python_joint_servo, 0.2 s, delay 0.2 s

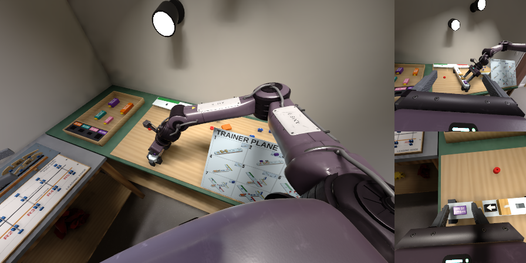R joints 83 26 -102 97 -42 -18 -78, 532 51 103, 36 43 -83, 77 -64 0, 53. L joints -32 66 44 93 -61 60 -136, 449 398 328, 48 -88 -7, -87 -48 11, 110. Torso joints 751. Base. Head -20 50. Camera 127 -24 657, 60 -22 -77, -35 -94 0
right.servo_j([1.445, 0.457, -1.782, 1.691, -0.729, -0.320, -1.356])
right.gripper.move(0.053)
left.servo_j([-0.553, 1.158, 0.774, 1.627, -1.065, 1.050, -2.379])
left.gripper.move(0.110)
torso.move(0.751)
base.move(0.000, 0.000, 0.000)
head.move(-0.356, 0.879)

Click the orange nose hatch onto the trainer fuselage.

right.servo_j([1.520, 0.607, -1.741, 1.711, -0.787, -0.187, -1.420])
left.servo_j([-0.552, 1.157, 0.773, 1.628, -1.064, 1.049, -2.378])
